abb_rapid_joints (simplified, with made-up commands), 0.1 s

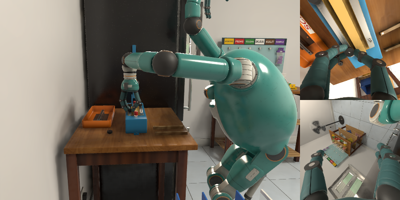R joints 160 -4 41 79 2 115 26, 119 -243 624, -49 -50 -71, 70 26 -66, 126, tips 0 -75 146, 12 74 147, -12 74 147. L joints 112 58 -76 91 -83 90 -141, 552 150 98, 0 1 -100, -95 32 0, 14, tips 0 17 145, 12 -14 146, -12 -15 146. Torso joints 392. Base. Camera 307 1211 381, 13 -97 -21, -99 -14 1
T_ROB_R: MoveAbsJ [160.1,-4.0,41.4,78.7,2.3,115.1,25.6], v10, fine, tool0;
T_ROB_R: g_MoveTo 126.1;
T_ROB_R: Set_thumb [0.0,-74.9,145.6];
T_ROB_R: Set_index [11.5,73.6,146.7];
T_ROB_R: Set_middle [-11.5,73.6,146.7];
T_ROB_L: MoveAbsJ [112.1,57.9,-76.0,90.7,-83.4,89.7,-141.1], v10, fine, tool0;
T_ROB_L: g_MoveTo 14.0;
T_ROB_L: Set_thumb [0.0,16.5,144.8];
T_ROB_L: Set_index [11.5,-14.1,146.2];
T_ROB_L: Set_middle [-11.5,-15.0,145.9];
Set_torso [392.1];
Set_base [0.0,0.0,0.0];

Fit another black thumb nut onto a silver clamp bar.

T_ROB_R: MoveAbsJ [160.0,-4.0,41.4,78.9,2.3,115.0,25.6], v10, fine, tool0;
T_ROB_L: MoveAbsJ [111.9,57.9,-76.0,90.7,-83.4,89.7,-163.6], v10, fine, tool0;
T_ROB_L: g_MoveTo 15.2;
T_ROB_L: Set_thumb [0.0,18.1,144.9];
T_ROB_L: Set_index [11.5,-15.6,146.2];
T_ROB_L: Set_middle [-11.5,-16.6,145.9];
Set_base [0.0,0.1,0.0];
